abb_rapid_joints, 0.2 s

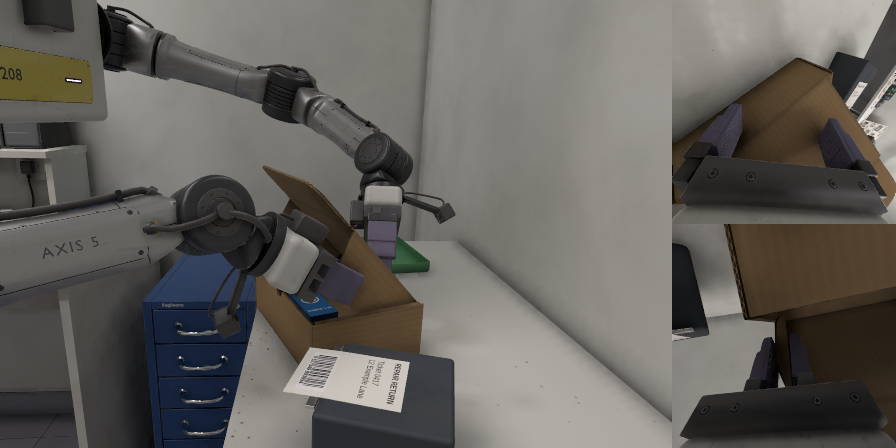R joints 30 42 -48 107 31 -38 24, 572 -169 896, 72 47 -51, -53 85 3, 18. L joints 76 15 -101 65 115 -43 -143, 613 -33 876, 2 -62 -79, 3 -79 62, 94. Torso joints 359. Base. Camera 621 -644 1084, -12 96 -24, 99 13 3
T_ROB_R: MoveAbsJ [29.8,42.2,-47.7,106.8,31.4,-38.4,23.6], vmax, fine, tool0;
T_ROB_R: g_MoveTo 17.5;
T_ROB_L: MoveAbsJ [76.0,14.5,-101.4,64.9,115.2,-42.7,-143.0], vmax, fine, tool0;
T_ROB_L: g_MoveTo 94.0;
Set_torso [358.9];
Set_base [0.0,0.0,0.0];

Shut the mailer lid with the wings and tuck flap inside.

T_ROB_R: MoveAbsJ [27.5,47.2,-45.6,113.6,32.3,-40.2,25.8], vmax, fine, tool0;
T_ROB_R: g_MoveTo 57.5;
T_ROB_L: MoveAbsJ [76.0,14.4,-101.7,65.1,114.9,-42.6,-142.7], vmax, fine, tool0;
